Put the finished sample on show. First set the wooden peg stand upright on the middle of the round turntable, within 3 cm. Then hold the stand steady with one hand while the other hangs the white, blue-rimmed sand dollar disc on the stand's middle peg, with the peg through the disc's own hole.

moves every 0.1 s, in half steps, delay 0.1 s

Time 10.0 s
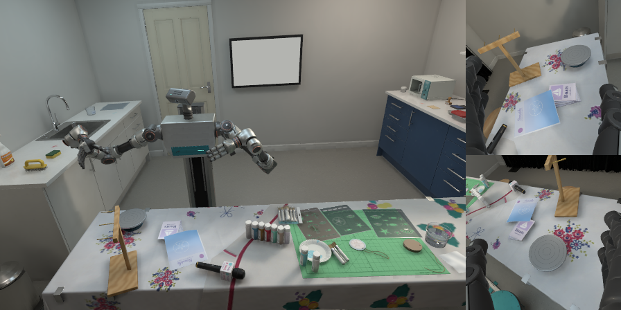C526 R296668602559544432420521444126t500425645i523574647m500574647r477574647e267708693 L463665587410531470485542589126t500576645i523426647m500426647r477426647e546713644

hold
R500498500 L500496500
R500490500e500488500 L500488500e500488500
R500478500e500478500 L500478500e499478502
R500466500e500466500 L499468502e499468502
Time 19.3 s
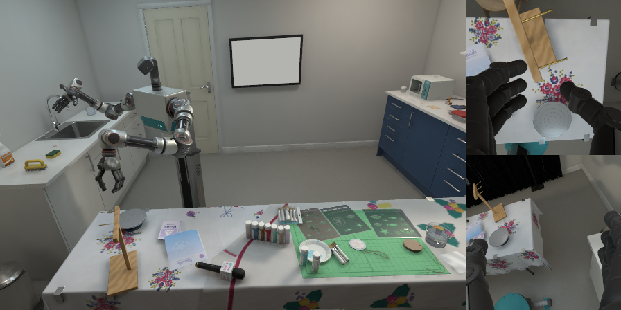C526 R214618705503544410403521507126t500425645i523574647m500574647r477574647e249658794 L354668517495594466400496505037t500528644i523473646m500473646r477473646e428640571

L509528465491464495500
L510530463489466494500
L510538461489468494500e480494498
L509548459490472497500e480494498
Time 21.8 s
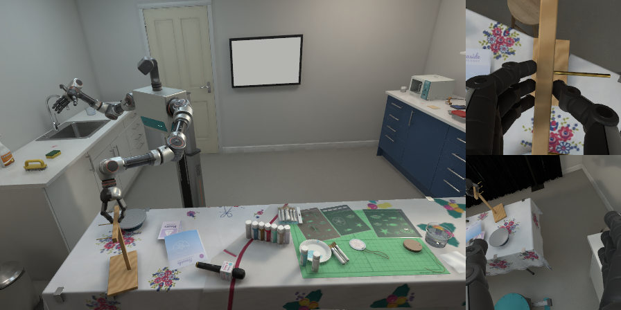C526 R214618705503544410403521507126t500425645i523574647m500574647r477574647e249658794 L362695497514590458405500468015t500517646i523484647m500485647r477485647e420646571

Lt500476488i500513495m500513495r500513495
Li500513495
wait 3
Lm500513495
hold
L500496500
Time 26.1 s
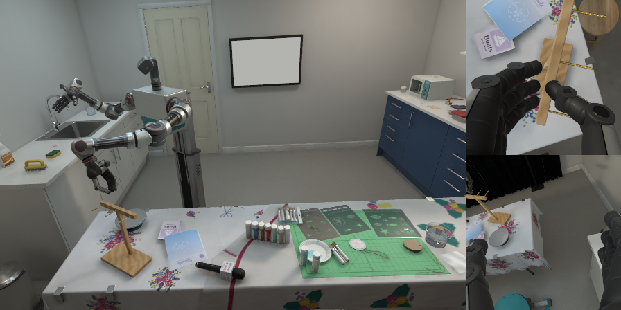C526 R214618705503544410403521507126t500425645i523574647m500574647r477574647e249658794 L348674526541590484464500407005t500512644i523489647m500489647r477489647e399624571

L501514496500504500500t500513501i500487500m500488500r500487500
L502520494500508500500t500514500i500486500m500487500r500486500e503498499
L501522492500510500500e503494499
L501524492500510500500
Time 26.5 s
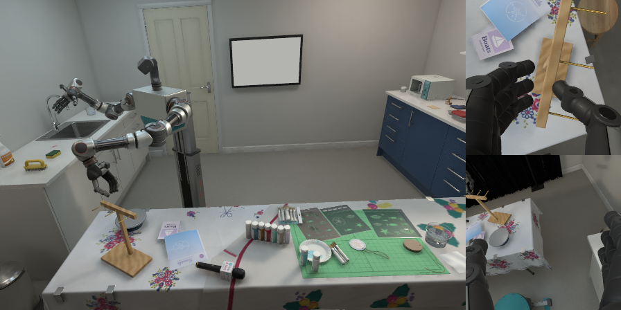C526 R214618705503544410403521507126t500425645i523574647m500574647r477574647e249658794 L348677525540590483461500408025t500522645i523479647m500479647r477479647e400625571

L502526492500510500500
L502526492500510500500m500499500
L501526492500508500500
L502526492500508500500
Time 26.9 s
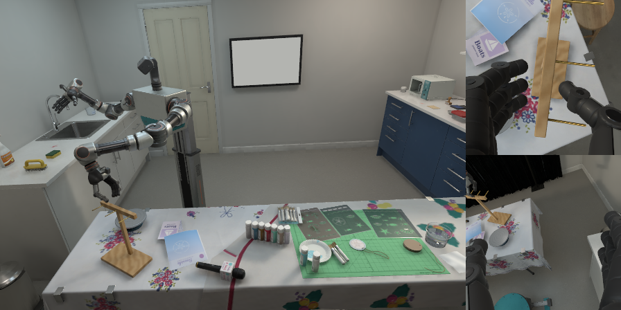C526 R214618705503544410403521507126t500425645i523574647m500574647r477574647e249658794 L348682523539590480455500411035t500527645i523474647m500475647r477474647e400626570

L504526493500506500500
L508526494499504502500
L509524492
L511524493
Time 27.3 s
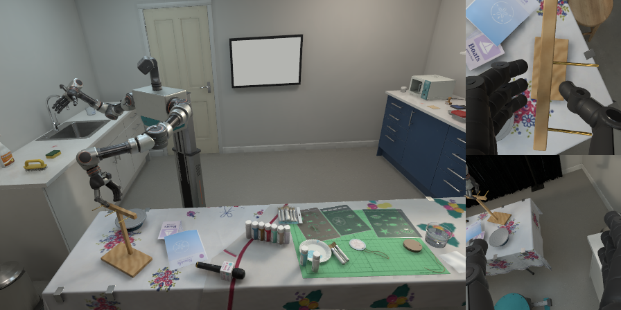C526 R214618705503544410403521507126t500425645i523574647m500574647r477574647e249658794 L349687522538590478450500413035t500527645i523474647m500474647r477474647e402628570

L510524495
L510522495
L508518496
L505512497
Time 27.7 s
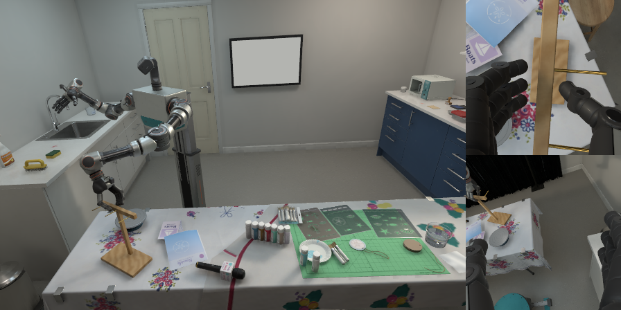C526 R214618705503544410403521507126t500425645i523574647m500574647r477574647e249658794 L351693520538590478450500413035t500527645i523474647m500474647r477474647e403631570

hold
L500502500
hold
hold
hold
